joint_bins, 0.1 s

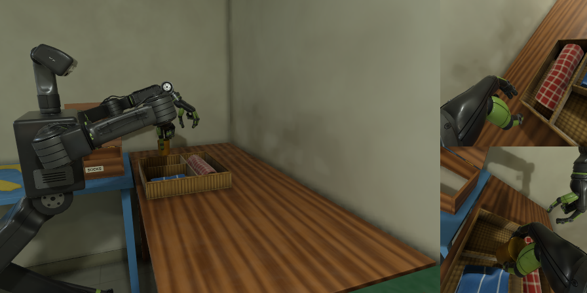R joints 106 -1 -97 80 97 -50 17, 441 199 167, -1 0 -100, 39 92 0, 46, tips 15 15 124, 24 75 125, 5 76 125, -10 43 56, -22 42 51. L joints 99 51 -80 64 100 -73 -19, 613 339 224, 1 -1 -100, -84 54 -1, 41, tips 15 -18 124, 24 -75 126, 6 -75 125, -10 -40 66, -21 -39 60. Torso joints 315. Base. Camera 122 -1147 488, 40 89 -24, 91 -42 -2

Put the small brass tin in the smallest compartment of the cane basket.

119 115 134 112 121 124 123 83 128 128 128 128 128 128 128 128 128 128 128 128 128 128 128 128 128 128 128 128 128 128 111 128 128 128 128 128 128 128 128 128 128 128 128 128 128 128 128 128 128 128
